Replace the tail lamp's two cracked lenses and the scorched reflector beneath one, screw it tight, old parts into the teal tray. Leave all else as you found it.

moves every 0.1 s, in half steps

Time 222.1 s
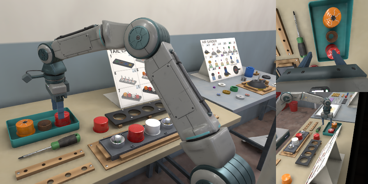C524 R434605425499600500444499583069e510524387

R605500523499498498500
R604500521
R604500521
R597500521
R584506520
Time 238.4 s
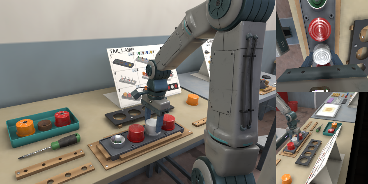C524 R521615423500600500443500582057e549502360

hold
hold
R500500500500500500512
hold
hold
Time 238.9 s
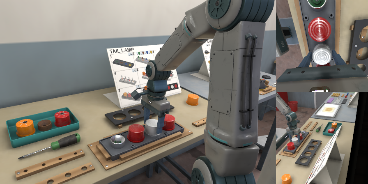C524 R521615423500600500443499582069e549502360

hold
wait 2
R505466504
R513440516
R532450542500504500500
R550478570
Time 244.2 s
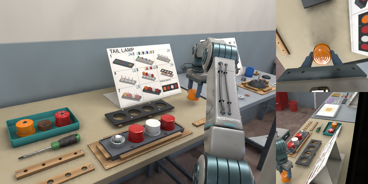C524 R580611505500600500458500591057e570542419

R459432462500498500500
R438450445
R426470433500496500500
R421482429500496500500
R423482428500496500500
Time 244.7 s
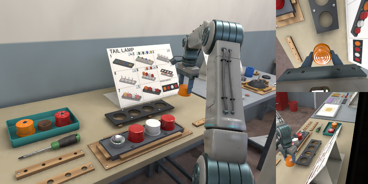C524 R562601489500600501455499589057e562524404

R421482429498496501500
R421482429498496501500
R421486429498496501500
R422488427500496500500
R421494429500496500500
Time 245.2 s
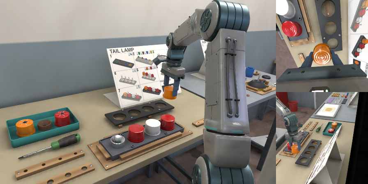C524 R540598469500600501452499588057e555512388

R421496429500496500500
R420498428498496501500
R420500428498496501500
R421500429500496500500
R421500429500496500500
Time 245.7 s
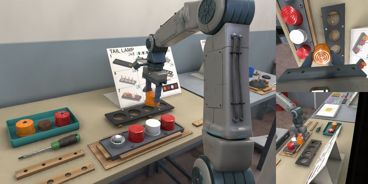C524 R519598450500600501449499586057e549506375

R420498428498496501500
R420500428498496501500
R421500429500496500500
R421498429500496500500
R420498428500496500500
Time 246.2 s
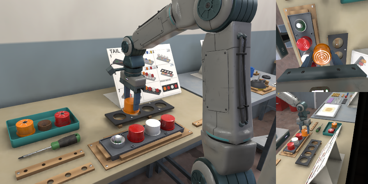C524 R497597431500600501446500584057e545503366

R421500429498496501500
R427500435498496501500
R434500442
R449500454500498500500
R464500466
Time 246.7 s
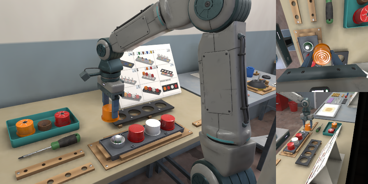C524 R480598415501600501443500582057e541503362

R479500482
hold
hold
hold
R519506478501498502500
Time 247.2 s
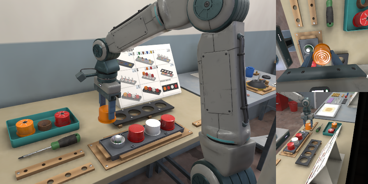C524 R478598414500600500443500582057e540503362

R538514456
R550516444500500500500
R546520449
R530530466
R515536483
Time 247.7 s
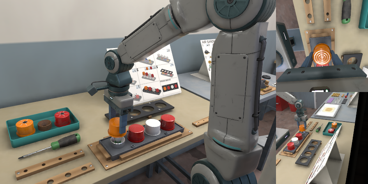C524 R489603402500600501443499582057e545500351

R506536494
R501528497
R500518500
R500514500
R500508500
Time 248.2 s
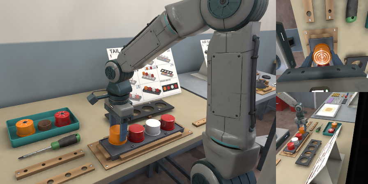C524 R489610401500600501443500582057e544501354

hold
hold
R500512500
R500524500
R500526500
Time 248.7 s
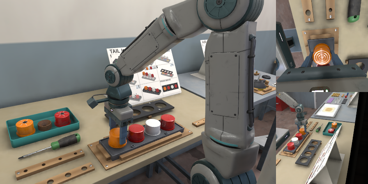C524 R489614401500600500443500582057e543501356

R500518500
R501510502
hold
hold
R500500500500500500512
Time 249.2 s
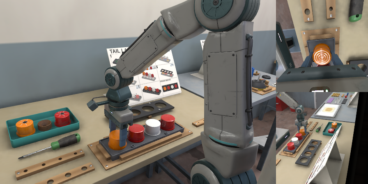C524 R489615401500600500443500582059e542502358

hold
hold
hold
hold
R503466505501500502506
R506440517
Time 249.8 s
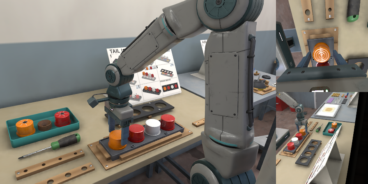C524 R489611402499600501443499582075e543501356

R517448549500500500500
R526478581
R532494598
R535498599
R532498598
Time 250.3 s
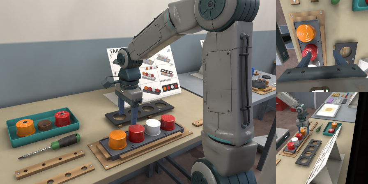C524 R496606422500600500443500582075e544502362

R532500598
R534500597
R532498598
R532498598
R531500596
